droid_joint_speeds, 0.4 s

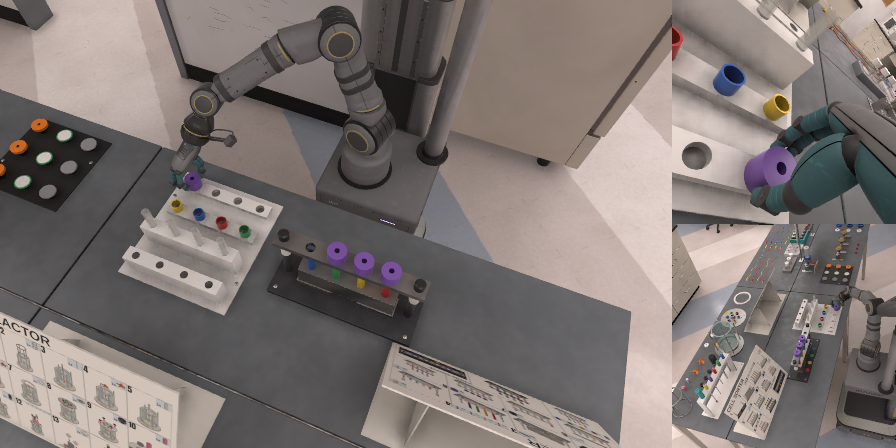R joints 104 14 47 109 21 33 -52, 333 -354 38, 0 1 -100, 91 -41 0, 33, tips 13 14 105, 20 59 106, 6 60 105. Torso joints 377. Base. Camera 830 205 990, -47 -17 -86, -38 93 2

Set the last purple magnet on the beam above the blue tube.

[0.01, -0.07, 0.00, -0.07, 0.01, 0.13, 0.04, 0.79, 0.002, 0.015, -0.001, -0.001, -0.010, -0.002, 0.000, -0.007, 0.001, 0.000, 0.000, 0.000, 0.000]
